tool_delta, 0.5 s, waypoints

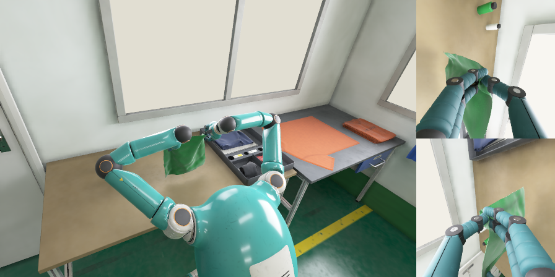R 41 638 996, -37 68 64, 34 74 -58, 0, tips 0 -1 144, 12 3 146, -12 3 148. L -145 638 896, -36 67 65, -33 -74 58, 0, tips 0 0 143, 12 -4 148, -12 -4 148. Base. Camera 1727, 5 55 83, 100 -8 0

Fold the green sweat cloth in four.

R500500500t500520487i500483491m500478487 L500500500t500480487i500520489m500522488 B500500500
